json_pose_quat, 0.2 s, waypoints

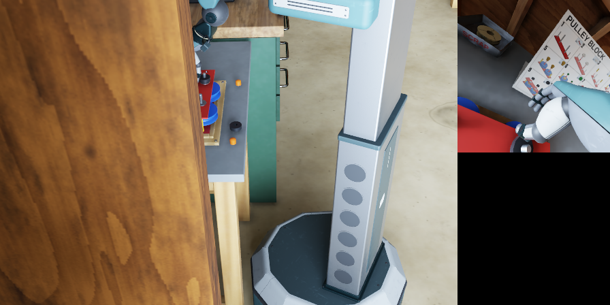R 455 91 950, -7 -1 -100, 98 18 -7, 43, tips 23 19 124, 24 77 126, 6 77 125. Base. Camera -408 1300 1847, 40 -66 -63, -87 -48 -6
{"arm": {"position": [0.455, 0.091, 0.950], "rotation": [0.024, -0.639, -0.768, 0.028], "gripper": 0.043, "thumb": [0.023, 0.019, 0.124], "index": [0.024, 0.077, 0.126], "middle": [0.006, 0.077, 0.125]}, "base": [0.000, 0.000, 0.000]}

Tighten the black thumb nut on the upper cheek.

{"arm": {"position": [0.462, 0.073, 0.950], "rotation": [0.025, -0.655, -0.754, 0.028], "gripper": 0.039, "thumb": [0.013, 0.023, 0.123]}}
